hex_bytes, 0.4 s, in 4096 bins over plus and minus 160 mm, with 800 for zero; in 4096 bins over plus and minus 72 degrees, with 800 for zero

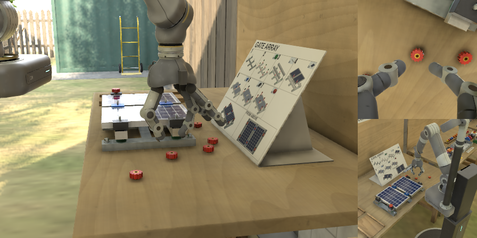R -20 274 971, 0 100 0, 88 0 48, 37, tips 0 -31 176, 30 125 157, 0 29 178, -30 125 157. Base. Camera 348, 0 25 97, 100 1 0

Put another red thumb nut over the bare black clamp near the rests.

8008008B7800800800C0D800800800800800800800800800800800800800800800
